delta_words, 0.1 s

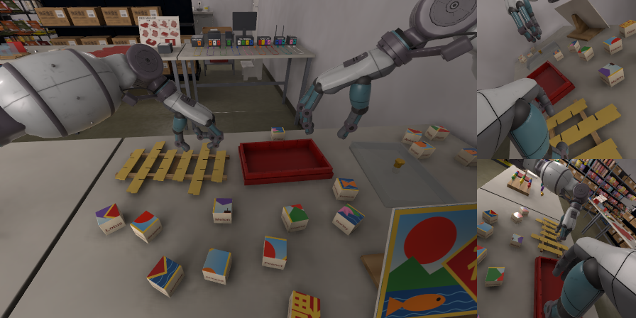R 203 237 403, -1 100 -1, -94 -1 34, 52, tips 22 21 153, 30 93 155, 6 93 155. L -117 354 488, 1 100 0, -100 1 2, 34, tips 23 -18 145, 25 -91 136, 8 -54 93. Base. Camera 429, 0 63 77, 100 0 0

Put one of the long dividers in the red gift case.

R near 1 close 18t500509500i500489500m500489500 L down 27 cw 1 close 8t501492488i500502499m500500500 B500500500
